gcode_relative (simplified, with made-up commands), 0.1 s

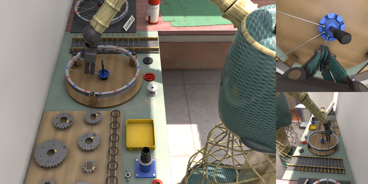R 833 -177 65, 15 3 -99, -19 98 0, 1. Base. Camera 375 949 1130, 12 -69 -72, -98 -18 0

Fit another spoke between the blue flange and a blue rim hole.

G91 G1 X0.0 Y0.0 Z0.0 A0.0 B0.0 C0.0 S0.0
